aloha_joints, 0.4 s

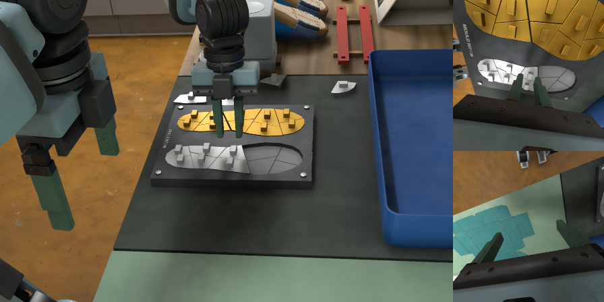R joints 145 36 -81 108 -63 105 -103, 424 -145 299, 0 0 -100, 0 100 0, 110. L joints 126 65 -100 117 95 -76 -34, 459 282 65, 2 -17 -98, 100 9 0, 23. Torso joints 360. Base. Camera 715 -589 695, -23 77 -60, 97 23 -9
[2.195, 1.128, -1.749, 2.035, 1.659, -1.319, -0.591, 0.21, 2.530, 0.630, -1.418, 1.880, -1.102, 1.834, -1.800, 1.00, 0.360, 0.000, 0.000, 0.000]

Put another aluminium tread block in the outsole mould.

[2.205, 1.356, -1.733, 2.148, 1.633, -1.425, -0.737, 0.21, 2.530, 0.630, -1.418, 1.880, -1.102, 1.834, -1.801, 1.00, 0.360, 0.000, 0.000, 0.000]
